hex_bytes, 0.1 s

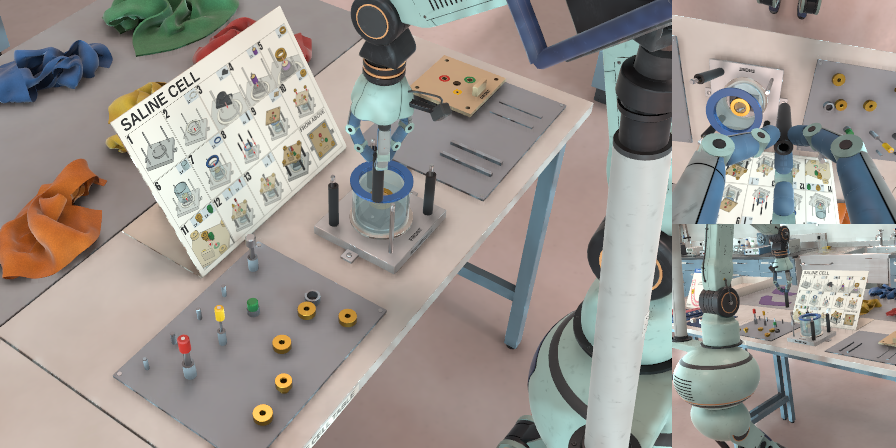R 60 859 1013, -1 100 0, -84 -1 -54, 11, tips 0 -13 146, 11 6 146, -13 7 146. Base. Camera 1100, 0 70 71, 100 1 0

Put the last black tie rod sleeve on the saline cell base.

8017A08568057F77ECFFF800800800800800800800800800800800800
